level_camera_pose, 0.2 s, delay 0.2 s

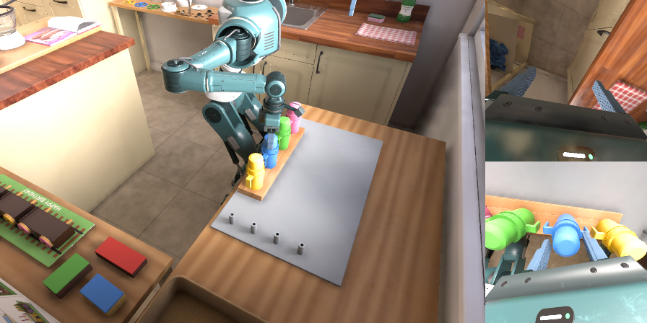R 100 644 812, 0 100 0, -13 0 -99, 60. L 540 450 1603, 0 100 0, 30 0 95, 110. Base. Camera 791, 0 68 74, 100 0 0
R525661453500600500487500401060 L635613651500600500530500595110 B500500500

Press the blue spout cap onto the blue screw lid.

R526654453
